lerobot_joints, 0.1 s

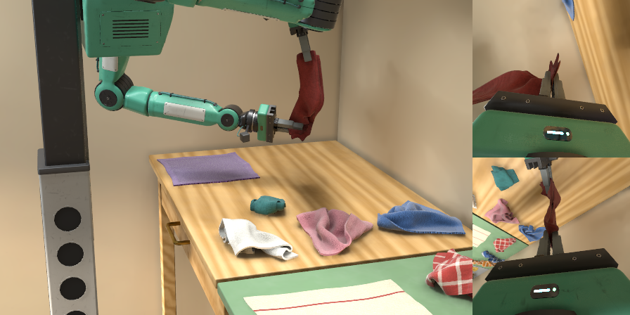R joints 78 1 -83 85 63 -102 -71, 575 99 532, 22 -14 -96, 48 88 -2, 6. L joints -6 19 -27 97 17 1 -121, 558 112 320, 88 -46 -10, 14 46 -88, 4. Torso joints 886. Base. Camera -136 -1748 846, 25 92 -30, 97 -26 0
{"right_j1.pos": 77.8, "right_j2.pos": 0.8, "right_j3.pos": -83.3, "right_j4.pos": 85.5, "right_j5.pos": 62.9, "right_j6.pos": -101.8, "right_j7.pos": -70.6, "right_grip.pos": 5, "left_j1.pos": -6.2, "left_j2.pos": 19.2, "left_j3.pos": -26.7, "left_j4.pos": 97.3, "left_j5.pos": 16.7, "left_j6.pos": 1.5, "left_j7.pos": -120.6, "left_grip.pos": 4, "t1.pos": 886.1, "forward.pos": 0.0, "left.pos": 0.0, "turn_left.pos": 0.0}

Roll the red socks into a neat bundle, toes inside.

{"right_j1.pos": 77.6, "right_j2.pos": 1.1, "right_j3.pos": -83.2, "right_j4.pos": 85.7, "right_j5.pos": 63.1, "right_j6.pos": -101.7, "right_j7.pos": -71.0, "right_grip.pos": 4, "left_j1.pos": -5.8, "left_j2.pos": 19.7, "left_j3.pos": -27.3, "left_j4.pos": 97.1, "left_j5.pos": 20.8, "left_j6.pos": 1.8, "left_j7.pos": -115.6, "left_grip.pos": 2, "t1.pos": 886.0, "forward.pos": 0.1, "left.pos": 0.0, "turn_left.pos": 0.0}
